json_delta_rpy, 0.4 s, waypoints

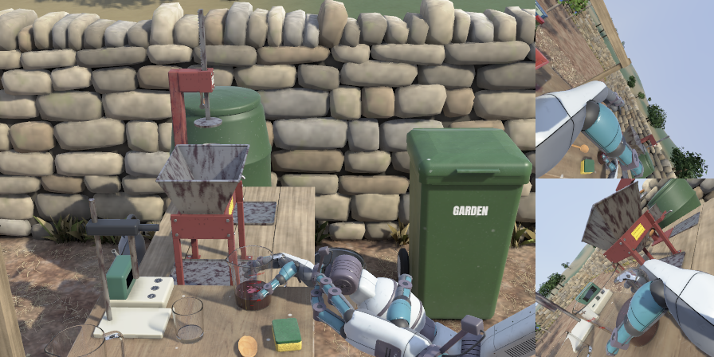R 954 -425 66, 89 37 -25, 38 -93 0, 114, tips 21 -14 152, 30 120 155, 6 121 154. L 707 158 429, 10 -99 13, -99 -11 -1, 119, tips 21 13 152, 30 -130 154, 6 -130 154. Camera 786 1071 1012, 8 -92 -39, -100 -7 -3

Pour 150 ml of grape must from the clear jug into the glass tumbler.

{"right": {"position": {"x": 0.1, "y": -0.2, "z": -0.3}, "rotation": {"roll": 0.0, "pitch": 0.0, "yaw": 0.4}, "grip": 0.90, "thumb": {"thumb_x": -0.1, "thumb_y": 6.6, "thumb_z": 1.5}, "index": {"index_x": 0.0, "index_y": -4.9, "index_z": 0.4}, "middle": {"middle_x": 0.0, "middle_y": -6.4, "middle_z": 0.0}}}
